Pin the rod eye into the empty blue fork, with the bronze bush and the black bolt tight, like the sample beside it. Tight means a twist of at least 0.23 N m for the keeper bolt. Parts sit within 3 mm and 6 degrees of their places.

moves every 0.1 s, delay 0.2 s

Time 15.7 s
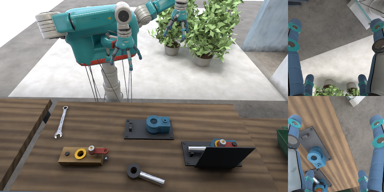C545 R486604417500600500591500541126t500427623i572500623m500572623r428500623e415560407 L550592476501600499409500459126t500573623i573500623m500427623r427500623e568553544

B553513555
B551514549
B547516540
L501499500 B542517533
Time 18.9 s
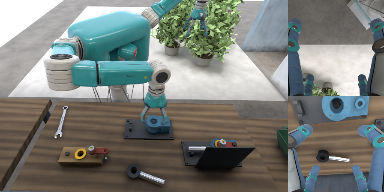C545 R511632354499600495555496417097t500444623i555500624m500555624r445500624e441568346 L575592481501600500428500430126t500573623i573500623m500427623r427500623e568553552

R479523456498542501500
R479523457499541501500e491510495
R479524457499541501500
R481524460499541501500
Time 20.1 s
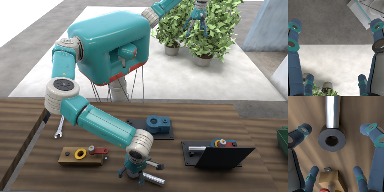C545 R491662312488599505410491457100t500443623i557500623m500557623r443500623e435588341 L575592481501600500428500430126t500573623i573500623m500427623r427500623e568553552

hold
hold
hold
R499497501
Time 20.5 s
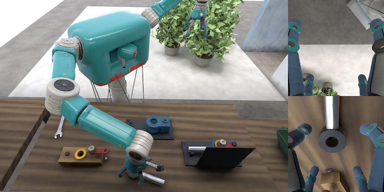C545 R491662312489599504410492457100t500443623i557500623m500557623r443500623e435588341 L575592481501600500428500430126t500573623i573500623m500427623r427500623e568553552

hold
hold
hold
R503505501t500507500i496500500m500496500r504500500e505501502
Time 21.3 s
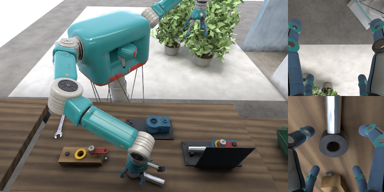C545 R493666313489599504410492457091t500449623i554500623m500554623r446500623e437588342 L575592481501600500428500430126t500573623i573500623m500427623r427500623e568553552

R501515500500500500500i496500500m500496500r504500500
R500511501t500502500i496500500m500496500r504500500
R500507500i496500500m500496500r504500500
R500503501t500503500i495500500m500495500r505500500
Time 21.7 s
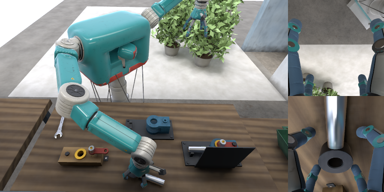C545 R494675313488599504410491458086t500450623i549500623m500549623r451500623e441595343 L575592481501600500428500430126t500573623i573500623m500427623r427500623e568553552

Rt500503500i495500500m500495500r505500500
Rt500503500i495500500m500495500r505500500
Rt500504500i495500500m500500499r500500499
Rt500505500i495500500m500501500
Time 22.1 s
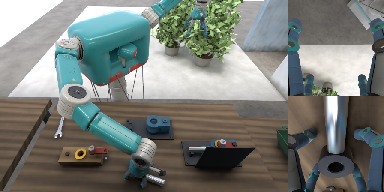C545 R495676313488599504410491457079t500453623i545500623m500545623r454500623e441596343 L575592481501600500428500430126t500573623i573500623m500427623r427500623e568553552

Rt500505500i495500500m500501500r499500500
Rt500505500i495500500
Rt500505500i495500500
Rt500505500i495500500
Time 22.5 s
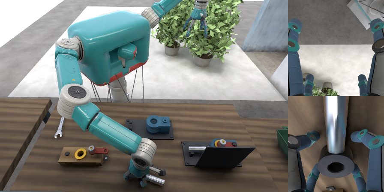C545 R495676313488599504410491457074t500459623i539500623m500546623r454500623e441596343 L575592481501600500428500430126t500573623i573500623m500427623r427500623e568553552

Rt500505500i495500500
Rt500505500i494500500
Rt500505500i494500500
Rt500505500i494500500
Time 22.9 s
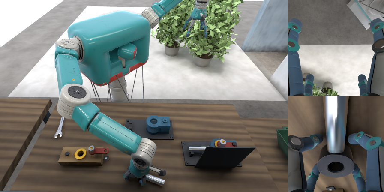C545 R495676313488599504410491457067t500465623i533500623m500546623r454500623e441596343 L575592481501600500428500430126t500573623i573500623m500427623r427500623e568553552

Rt500505500i494500500
Rt500505500i494500500
Rt500505500i494500500
Rt500505500i494500500
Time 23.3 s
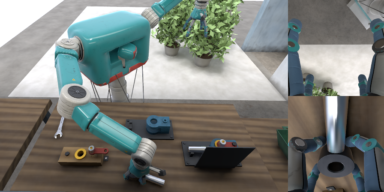C545 R495676313488599504410491457061t500471623i526500624m500546623r454500623e441596343 L575592481501600500428500430126t500573623i573500623m500427623r427500623e568553552

Rt500505500i499500499
Rt500505498i491500496m500491499r509500499
Rt500515493i476500488m500474495r526500495
Rt500524486i464500476m500461486r540500486
Rt500526485i463500474m500459484r541500484
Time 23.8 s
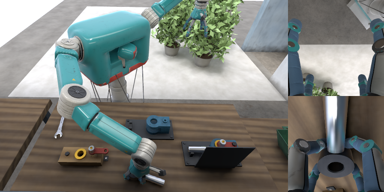C545 R495676313488599504410491457054t500476623i523500623m500543623r456500623e441596343 L575592481501600500428500430126t500573623i573500623m500427623r427500623e568553552

hold
R500492500t500524486i464500475m500461485r540500485
R499486501500499500500
R500478502501490499500
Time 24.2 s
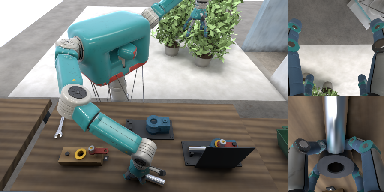C545 R494676313488599504410491457051t500477622i522500622m500542623r457500623e441596343 L575592481501600500428500430126t500573623i573500623m500427623r427500623e568553552

R500471504502478499500
R499464508504465499500e493477497
R497462513506455499500
R496466519506451499500
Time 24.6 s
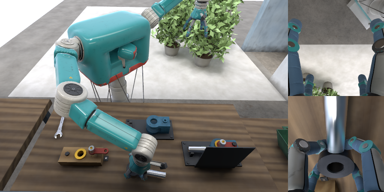C545 R494666315486599504428493431051t500477622i522500622m500542623r458500623e439590342 L575592481501600500428500430126t500573623i573500623m500427623r427500623e568553552

R494472524505450500500
R494477528505449500500e487485497
R494483531505450499500e485485498
R492489534505450499500e486488498
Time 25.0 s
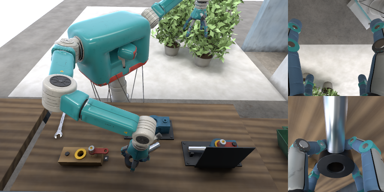C545 R492655324484599501496500400051t500477622i522500622m500542623r458500623e433582341 L575592481501600500428500430126t500573623i573500623m500427623r427500623e568553552

R491492535505449499500e486492498
R492494535504450499500e488496498
R492495535504450499500e490495499
R492496534504450499500e489495499
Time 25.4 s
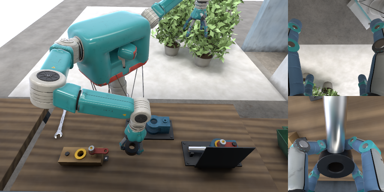C545 R489653339486599495566506425051t500477622i522500622m500542623r458500623e427578340 L575592481501600500428500430126t500573623i573500623m500427623r427500623e568553552

R492496534504450498500e490498499
R491497535505450498500e490499499
R491498534505450498500i465499476m501461485r540499485e491501499
R492499531505450497500i465499476m501461485r540499485e490500499
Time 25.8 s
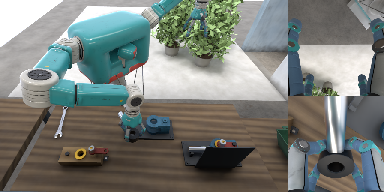C545 R485654354494600493600505493051t500477622i522500622m500542623r458500623e422577339 L575592481501600500428500430126t500573623i573500623m500427623r427500623e568553552

R493501529505451497500i465499476m501461485r540499485e492502499
R494502524504461498500i465499476m501461485r540499485e495503499
R495503519503472498500i465499476m502461485r540499485e499504500
R497504513502485499500i465499476m502461485r540499485e501503500
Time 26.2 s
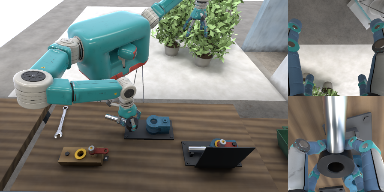C545 R483655365502600497584500554051t500477622i522500622m500542623r458500623e419578339 L575592481501600500428500430126t500573623i573500623m500427623r427500623e568553552

R498504507501495501500i465499476m502461485r540499485
Ri465499476m502461485r540499485
R499497501i465499476m502461485r540499485
Ri465499476m502461484r540499484
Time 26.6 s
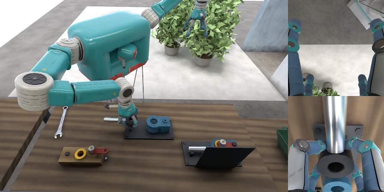C545 R482659369503600500572498570051t500477622i522500622m500542623r458500623e419580339 L575592481501600500428500430126t500573623i573500623m500427623r427500623e568554552

Ri465499476m502461484r540499484
R501496501i465499476m502461484r540498484
R508498502500500503500i465499476m502461485r540498485
R515500502500501505500i465499477m502461485r540498485
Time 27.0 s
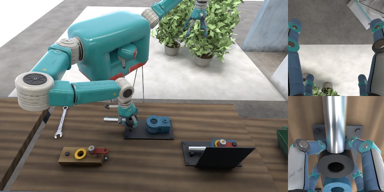C545 R482659369503600500572498570051t500477622i522500622m500542622r458500623e419580339 L575592481501600500428500430126t500573623i573500623m500427623r427500623e568554552

R520502502499501506500i465499477m502461485r540498485
R519504503499500506500i465499477m502461485r540498485
R513505502500500505500i465498476m502461484r540498484
R507504501500501505500i465498476m502461485r540498485
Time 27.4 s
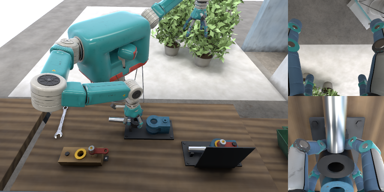C545 R490662370496600499572504569051t500477622i522500623m500542623r458500623e431583340 L575592481501600500428500430126t500573623i573500623m500427623r427500623e568554552

R503501501i465498476m502461485r540498485
Ri465498476m502461485r540498485
Ri465498476m503461484r540498484
Ri465498476m503461484r540498484
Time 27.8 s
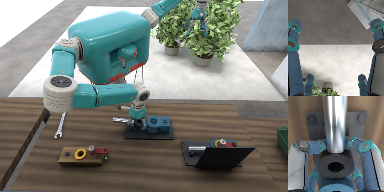C545 R492664370492600500573506568051t500477622i522500623m500542623r458500623e435584341 L575592481501600500428500430126t500573623i573500623m500427623r427500623e568554552

Ri465498476m503461484r540498484
R500498501i465498476m503461484r540498484
R500500501501499501500i465498477m503461485r540498485
R500501501i465498477m503461485r540498485
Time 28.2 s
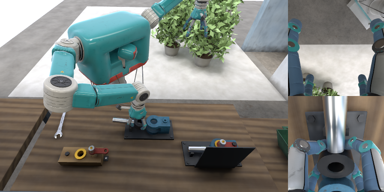C545 R492664370492600500573506569051t500477622i522500623m500542622r458500623e435585341 L575592481501600500428500430126t500573623i573500623m500427623r427500623e568554552

R500500501i465498476m503461484r540498484
R500499501i465498476m503461485r540498485
R501497501i465498476m503461485r540498485
R502497501500500498500i465498476m503461485r540498485
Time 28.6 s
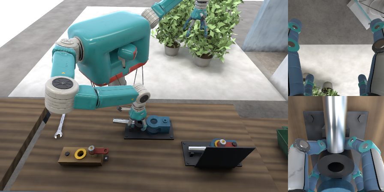C545 R492666370491600501572506569051t500477622i522500623m500542622r458500623e435586341 L575592481501600500428500430126t500573623i573500623m500427623r427500623e568554552

R503497501500500496500i465498476m503461485r540498485
R504498501500500495500i465498476m503461485r539498485
R504498501499500494500i465498476m503461485r539498485
R503498501499500493500i465498476m503461485r539497485
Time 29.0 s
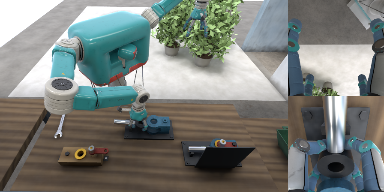C545 R494667370497600501572502569051t500477622i522500623m500542623r458500623e434587341 L575592481501600500428500430126t500573623i573500623m500427623r427500623e568554552

R502499501500500493500i465498476m503461485r539497485
R500499501500500494500i465498476m503461485r539497485
R499499501500500496500i465498476m503461485r539497485
Ri464498476m503461485r539497485
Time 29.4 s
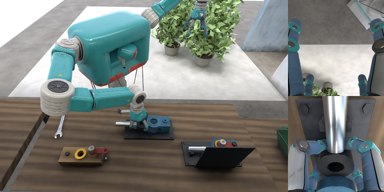C545 R495668370507600500572495569051t500477622i522500623m500542623r458500623e432588340 L575592481501600500428500430126t500573623i573500623m500427623r427500623e568554552

Ri464498476m503461485r539497485
Ri464498476m503461485r539497485
Ri464498476m503461485r539497485
R500499501500500500500t500513494i480499490m502479495r521498495
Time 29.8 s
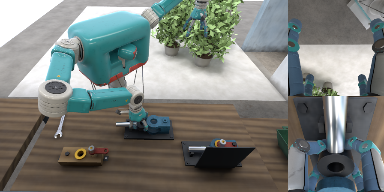C545 R495669370510600500572493569051t500477622i522500623m500542623r458500623e430588339 L575592481501600500428500430126t500573623i573500623m500427623r427500623e568554552

R500498501t500501500i499500500m500499500r501500500
R499496500t500498500i501500500m500501500r499500500
R499496500t500498500i502500500m500502500r498500500
R499495500t500497499i503500499m500503500r497500500
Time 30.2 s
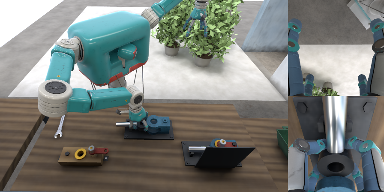C545 R495668370510600500572493569055t500475623i524500624m500544623r456500623e430588339 L575592481501600500428500430126t500573623i573500623m500427623r427500623e568554552

R499494501t500488500i511500499m500507500r493500500
R499491501t500477500i525500499m500516500r485500500
R499486501500500501500t500481500m500511500r489500500
R494484501500500502500t500489500i514500500m500504500r496500500
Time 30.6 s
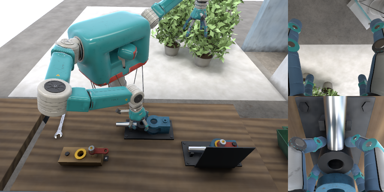C545 R495666370510600500572493569074t500463623i534500623m500551623r449500623e429587339 L575592481501600500428500430126t500573623i573500623m500427623r427500623e568554552

R486485501500500503500t500498500i504500500m500496500r503500500
R479490501m500494500r506500500e487489499
R474496501500500502500m500493500r507500500
R472500501500500502500m500494500r507500500
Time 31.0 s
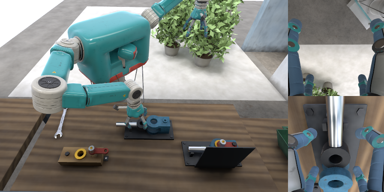C545 R491661371507600500572495569089t500453623i548500623m500555623r445500623e427584339 L575592481501600500428500430126t500573623i573500623m500427623r427500623e568554552

R471503501500500503500
R473502501m500497500
R476501501500500502500
R479501501500500502500
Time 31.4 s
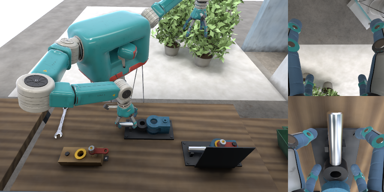C545 R478662371503600500572498569082t500453623i547500623m500548623r452500623e417581338 L575592481501600500428500430126t500573623i573500623m500427623r427500623e568553552

R484501501500500503500
R490500501
hold
hold
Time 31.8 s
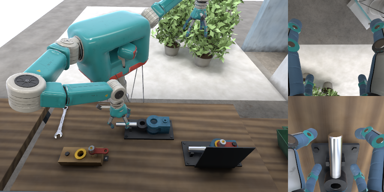C545 R471662371500600500572500569081t500453623i547500623m500547623r452500623e412581338 L575592481501600500428500430126t500573623i573500623m500427623r427500623e568553552

hold
R501504499t500505500i495500500m500495500r505500500
R501509499
R500510499t500505500i495500500m500495500r505500500
R500507500t500505500i495500500m500495500r505500500
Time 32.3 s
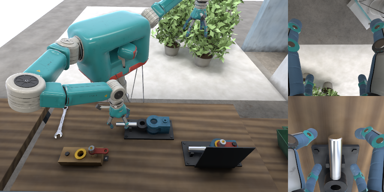C545 R471663371500600500572500569079t500454623i547500623m500547623r453500623e412582338 L575592481501600500428500430126t500573623i573500623m500427623r427500623e568553552

Rt500505500i495500500m500495500r505500500
R499500501499500500500t500505500i495500500m500495500r505500500
Rt500504500i495500500m500495500r505500500
R500498500t500504500i495500500m500495500r505500500
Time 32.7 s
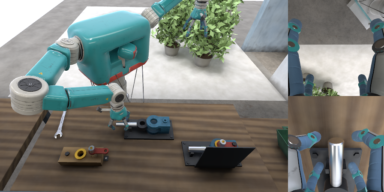C545 R471667370500600500572500569065t500461623i540500623m500540623r460500623e413584338 L575592481501600500428500430126t500573623i573500623m500427623r427500623e568553552

R500498500t500504500i495500500m500495500r505500500
Rt500504500i495500500m500495500r505500500
Rt500504500i495500500m500495500r505500500
Rt500504500i495500500m500495500r505500500
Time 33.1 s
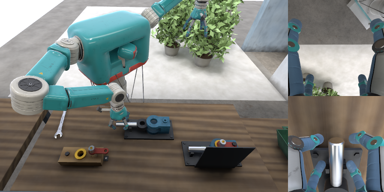C545 R471667370500600499572500569056t500465623i535500623m500535623r464500623e413584338 L575592481501600500428500430126t500573623i573500623m500427623r427500623e568553552

Rt500504500i495500500m500495500r505500500
Rt500504500i495500500m500495500r505500500
Rt500504500i495500500m500495500r505500500
Rt500504500i495500500m500495500r505500500
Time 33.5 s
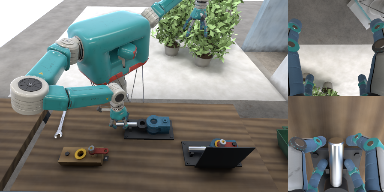C545 R471667370500600499572500569046t500470623i530500623m500530623r470500623e413584338 L575592481501600500428500430126t500573623i573500623m500427623r427500623e568553552

Rt500504500i495500500m500495500r505500500
Rt500504500i494500500m500499500r505500500
Rt500504499i493500498m500493498r507500498
Rt500514493i478500489m500478489r521500489
Rt500523487i466500478m500465478r533500479
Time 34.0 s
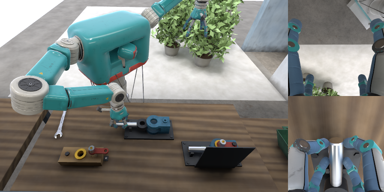C545 R471667370500600499572500569032t500477622i523500623m500523623r477500623e413584338 L575592481501600500428500430126t500573623i573500623m500427623r427500623e568553552

Rt500525485i463500474m500464475r536500475
Rt500521488i467500478m500467478r533500478
Rt500515493i473500485m500473485r527500485
hold
R503497500500500502500
R506495500500500503500
R510493500500500503500t500516492i472500483m500471483r528500483
R513493500500500503500t500519490i468500479m500468480r532500480
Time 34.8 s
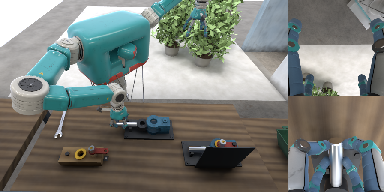C545 R471667370498600499572502569031t500479621i523500623m500523623r477500623e415584338 L575592481501600500428500430126t500573623i573500623m500427623r427500623e568553552

R516494500t500521489i466501476m500465477r534501477
R518496500t500523487i464500475m500464476r535500476
R518497500500500499500
R517498500500500498500
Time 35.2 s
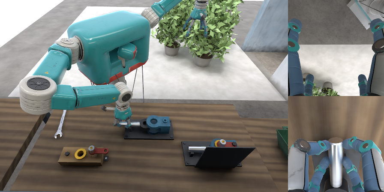C545 R477665370494600500572505569031t500479621i522500623m500523623r477500623e422584338 L575592481501600500428500430126t500573623i573500623m500427623r427500623e568553552

R514499500500500497500
R511500500500500497500
R507500500500500497500
R504500501500500497500
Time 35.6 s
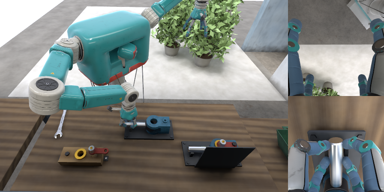C545 R483666370496600500572503569031t500479621i522500623m500523623r477500623e426585339 L575592481501600500428500430126t500573623i573500623m500427623r427500623e568553552

R502499501
hold
hold
hold
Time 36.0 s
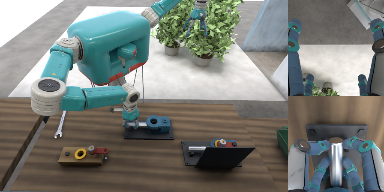C545 R485667370498600500572501569031t500479621i522500623m500523623r477500623e426586339 L575592481501600500428500430126t500573623i573500623m500427623r427500623e568553552

R500497500t500522487i465500475m500465476
R499495500t500513493i475500485m500475485r525500485
R499490500t500494500i499500497m500499497r501500497
R499482500t500480502i518500500m500518500r482500500e495487500
R497472499t500477502i522500500m500521500r479500500e490481500
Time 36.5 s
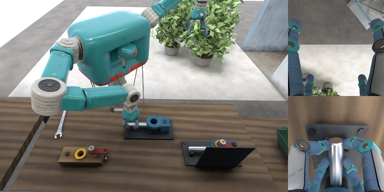C545 R485666370498600500572501569031t500478621i522500623m500523623r477500623e426585339 L575592481501600500428500430126t500573623i573500623m500427623r427500623e568553552

R491466497500501499500t500483502i521500502r480500502e485479501
R482464490t500494500i510500500m500510500
R472465483500501500500t500499500i503500500m500503500r497500500
R463474478500501500500
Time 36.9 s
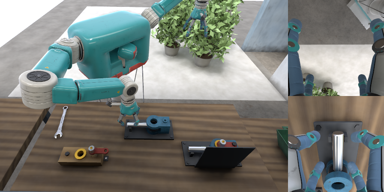C545 R483654369500600500573500569070t500457623i541500623m500541623r459500623e422578339 L575592481501600500428500430126t500573623i573500623m500427623r427500623e568553552

R458484474500501500500
R456493473500501500500
R455498472500501500500
R455500472500501500500
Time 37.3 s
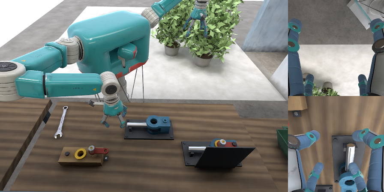C545 R467644358500600499574500567072t500457623i542500623m500543623r457500623e401572340 L575592481501600500428500430126t500573623i573500623m500427623r427500623e568553552

R456500472500502500500
R456501471
R457504472500501500500
R461510475500501500500
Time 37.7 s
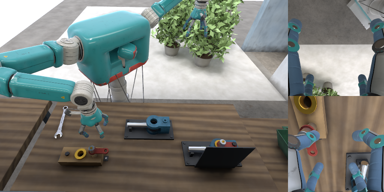C545 R445645343501600500575500566072t500457623i542500623m500543623r457500623e375571350 L575592481501600500428500430126t500573623i573500623m500427623r427500623e568553552

R466517478500501500500
R476522484500501500500
R486523490500501500500
R493520495500501500500
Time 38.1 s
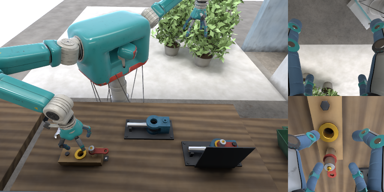C545 R431651334501600500576499565072t500457623i542500623m500543623r457500623e366571355 L575592481501600500428500430126t500573623i573500623m500427623r427500623e568553552

R497515499500501500500
R499507500
hold
hold
